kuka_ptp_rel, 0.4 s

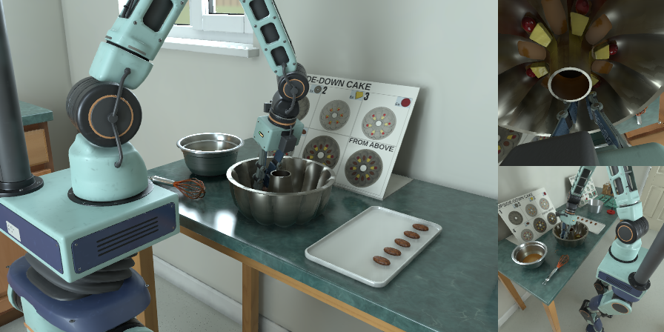R joints 18 28 2 122 35 36 59, 439 -22 48, 9 34 -94, -96 26 0, 18. Torso joints 379. Base. Camera -386 -697 473, 71 62 -34, 66 -75 0

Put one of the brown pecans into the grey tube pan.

PTP_REL {A1 0.75, A2 1.56, A3 1.01, A4 0.01, A5 0.33, A6 -1.59, A7 -0.42}
GRIP(33.1)
